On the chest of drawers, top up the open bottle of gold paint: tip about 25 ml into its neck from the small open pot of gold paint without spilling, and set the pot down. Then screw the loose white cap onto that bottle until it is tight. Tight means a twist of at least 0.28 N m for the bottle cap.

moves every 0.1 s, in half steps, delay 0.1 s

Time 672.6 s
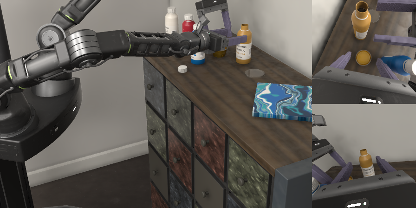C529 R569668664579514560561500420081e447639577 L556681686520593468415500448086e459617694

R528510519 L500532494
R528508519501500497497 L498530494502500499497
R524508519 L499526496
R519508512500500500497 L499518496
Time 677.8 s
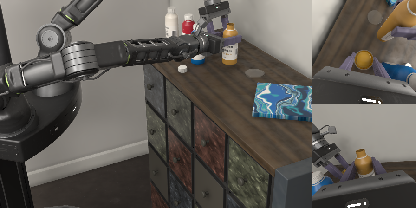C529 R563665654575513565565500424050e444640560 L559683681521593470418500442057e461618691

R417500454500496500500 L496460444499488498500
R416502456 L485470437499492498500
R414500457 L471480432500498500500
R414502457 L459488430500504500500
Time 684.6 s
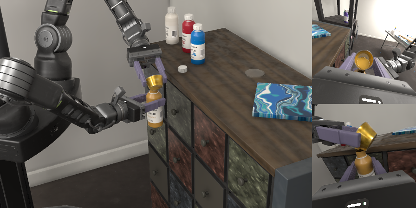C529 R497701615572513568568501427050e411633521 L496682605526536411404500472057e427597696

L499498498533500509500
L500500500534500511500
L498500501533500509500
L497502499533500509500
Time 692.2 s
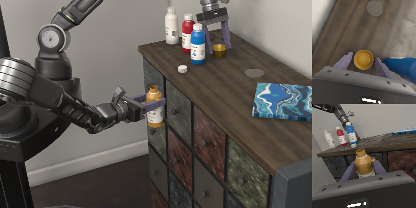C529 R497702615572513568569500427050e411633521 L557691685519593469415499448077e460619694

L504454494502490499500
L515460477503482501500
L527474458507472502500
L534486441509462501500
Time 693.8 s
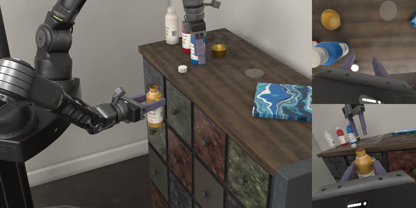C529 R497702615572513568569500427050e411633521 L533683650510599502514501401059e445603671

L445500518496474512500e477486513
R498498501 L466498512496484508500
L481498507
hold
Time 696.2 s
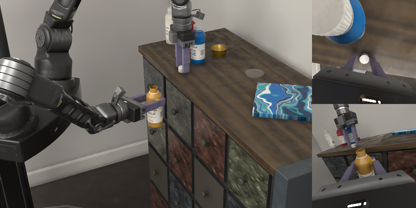C529 R497701615572513568569500427050e411633521 L520695655500600500535500406046e442601674

L498498501500500500494
hold
hold
hold
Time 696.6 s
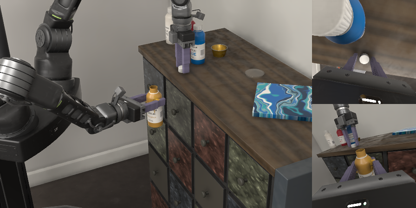C529 R497701615572513568569500427050e411633521 L520695655500600500535500406046e442601673

hold
L498498501499500498494
hold
L496498501500500500494
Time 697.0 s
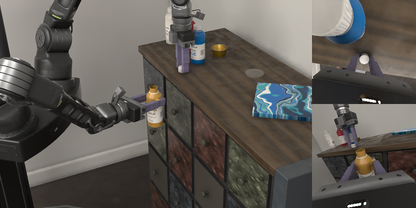C529 R497702615572513568569500427050e411633521 L520695655500600500535500406034e442600674

hold
L498498501500500500494
hold
hold
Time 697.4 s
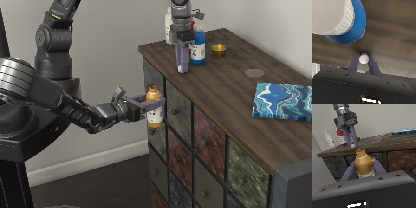C529 R497702615572513568569500427050e411633521 L520695655500600500535500406031e442600674

hold
hold
hold
hold
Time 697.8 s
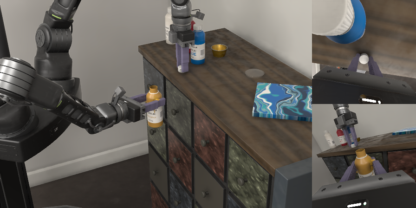C529 R497701615572513568569500427050e411633521 L520695655500600500535500406031e442600674

L497494499
L497486499500498500500
L493474494500494500500
L486462486497486499500
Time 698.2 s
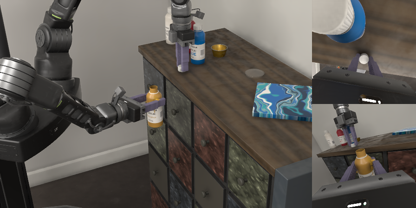C529 R497702615572513568569500427050e411633521 L520693654500600500535500406031e441600674

L476456468496472500500
L466452453492460501500
L461452440491450499500
L455454431491442499500
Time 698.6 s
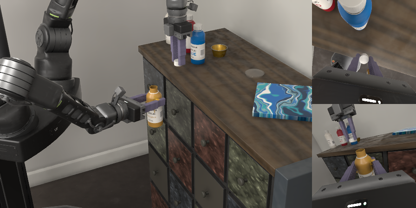C529 R497701615572513568569500427050e411633521 L516684648501600496553496415031e436598675

L451456426492438501500
L453456426492436503500
L456458427495438504500
L456460427495438504500
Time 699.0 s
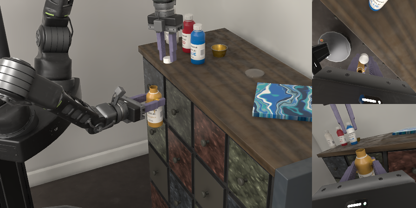C529 R497701615572513568569500427050e411633521 L506675632504600491585492448031e429595676

L455466431495436504500
L460478438497436503500
L470508453502438506500e487500458
L480536469505440507500
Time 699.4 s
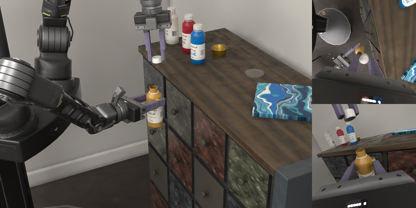C529 R497701615572513568569500427050e411633521 L497668616506599491600494494031e424593672

L488558485505446509500
L493566498507454508500
L497552503507468506500
L497532503503480503500
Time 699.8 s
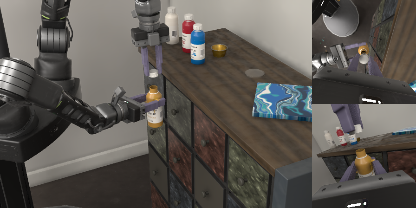C529 R497702615572513568569500427050e411633521 L494679612502600498594499534031e425595661

L499514503
L499502503500498500500
hold
hold
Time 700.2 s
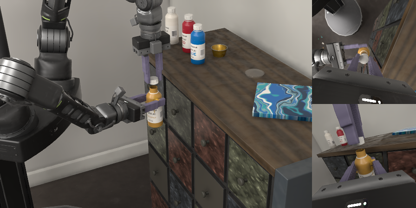C529 R497701615572513568569500427050e411633521 L494684612500600500591500543031e425596658

L498502501500500500490
L498504501
L496508501
L496514501
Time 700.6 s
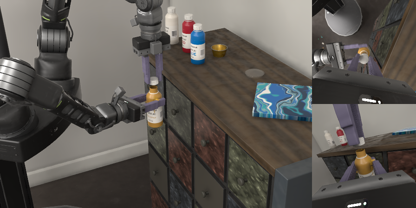C529 R497701615572513568569500427050e411633521 L494684612500600500590500543031e426596658

L496516501
L499514503
L499512503
L498510501
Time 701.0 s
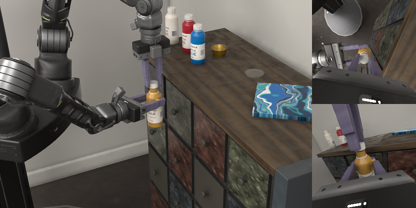C529 R497701615572513568569500427050e411633521 L494688612500600500590500543030e426596657

L498506501
hold
L497500503
hold
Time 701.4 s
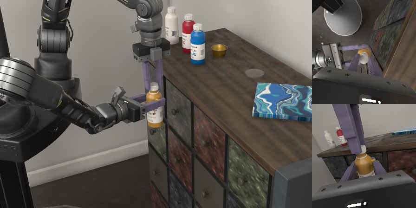C529 R497701615572513568569500427050e411633521 L494689612500600500590500543030e426596657

hold
hold
L498500501500522500500
L498502501500562500500
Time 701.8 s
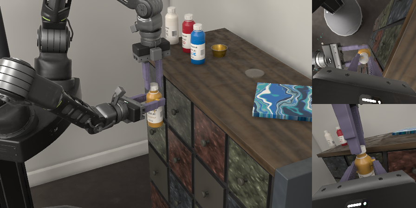C529 R497701615572513568569500427050e411633521 L494689612500600500590500543030e426596657

L498502501500590500500
L499502503500598500500
L499502503500598500500
L499504503500598500500
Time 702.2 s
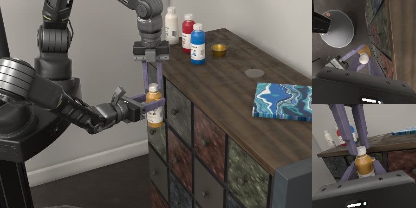C529 R497701615572513568569500427050e411633521 L494690612500600500599500484030e429596660

L496504501498598501500
L496504501500600500500
L496504501500600500500
L498502501500598500500
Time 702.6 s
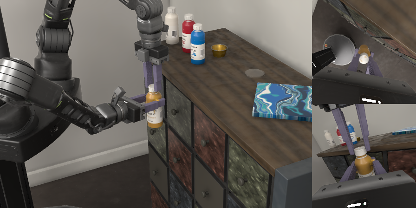C529 R497702615572513568569500427050e411633521 L494691612501600500561500421030e432597664

L499502503500598500500
L497504503500598500500
L497504503500598500500
L496504501500598500500
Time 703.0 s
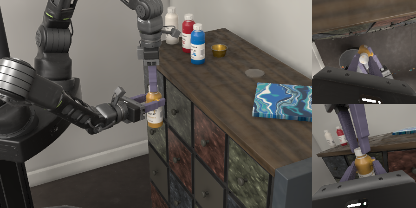C529 R497702615572513568569500427050e411633521 L494691612500600500490500400030e434597667

L496504501500600500500
L497504503500600500500
L497504503500598500500
L497502503500598500500
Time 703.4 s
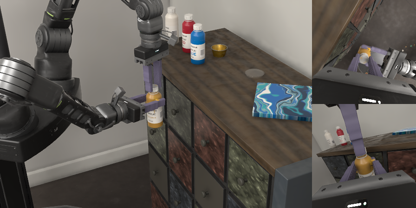C529 R497702615572513568569500427050e411633521 L494691612500600500425500434030e436598669

L497504503500600500500
L499504503500598500500
L499504503500598500500
L497504503499598498500
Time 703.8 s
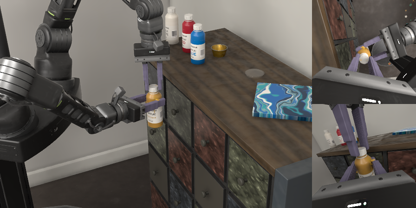C529 R497702615572514568569500427050e411633521 L494691612500600500400500504030e438599671

L497504503499598498500
L497504503500600500500
L499504503500600500500
L499504503500596500500
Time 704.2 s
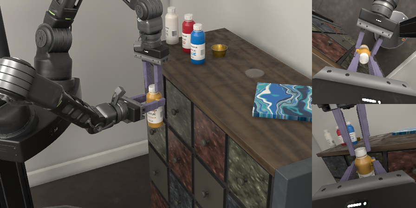C529 R497702615572514568569500427050e411633521 L494691612500600500430500571030e440600673

L499504503500586500500
L499504503498574501500
L496504501498560501500
L496504501499544498500
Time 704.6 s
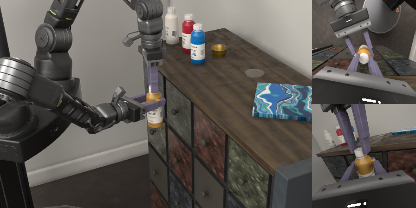C529 R497702615572514568568500427050e411633521 L494691612500600500488500599030e442601675

L496504501500530500500
L499504503498520501500
hold
hold
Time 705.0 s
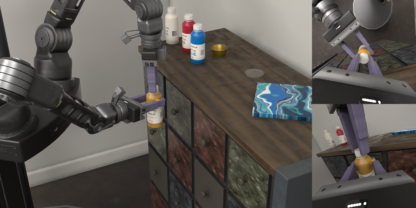C529 R497702615572514568568500427050e411633521 L494691612500600500514500599030e443601676

hold
L498504501500508500500
L498504501500518500500
L497504503500522500500
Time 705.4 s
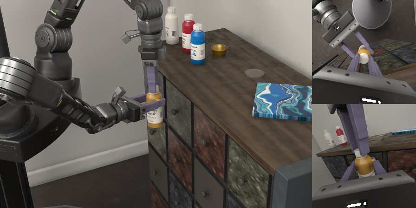C529 R497702615573514567568500427050e411633522 L494691612500600500517500599030e443601676

L497504503500522500500
L497504503500518500500
L497504503500514500500
hold
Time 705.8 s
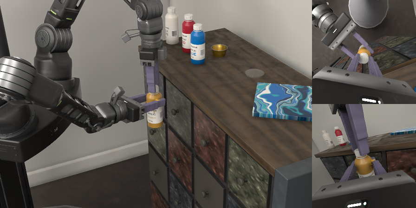C529 R497702615574514566567500425050e411633522 L494691612501600499528501596031e443601676

hold
L495504504503506501519
hold
hold
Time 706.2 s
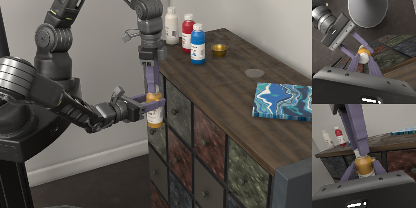C529 R497702615574514566567500425050e411633522 L494691612501600499530501595030e443601677

hold
hold
hold
hold
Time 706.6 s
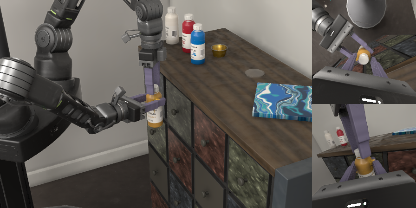C529 R497701615572513568569500427050e411633521 L494692612500600500532500595050e443601676

hold
L498492501
L498484501500500500505
L493476505
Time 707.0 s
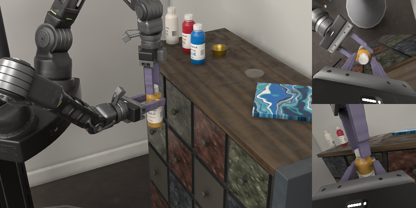C529 R497701615572513568569500427050e411633521 L494692612500600500532500595050e443601676

R498496501 L488470513497500499506
R501490502 L474472529497500497500
R504480505 L462478542496500495500
R508464510 L448486555495500493500
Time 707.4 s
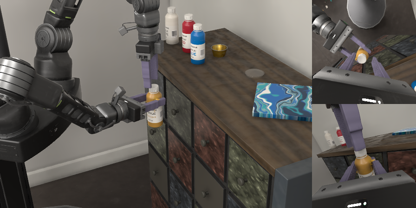C529 R497701615572513568569500427050e411633521 L491686615501600499532501595056e438599680

R512448510 L441494565495500493500
R520430514 L436498568495500493500
R525418516499502498500 L436500568495500493500
R528412517 L436500568495500493500
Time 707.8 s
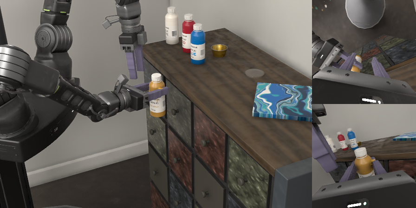C529 R501690617572513568569500427050e408625525 L479684628507600495533503594056e420595694

R533416520 L438498568496500495500
R543428525502502499500 L443498559496500495500
R552444532 L452498550498500494500
R563460537500504500500 L466498536499500496500
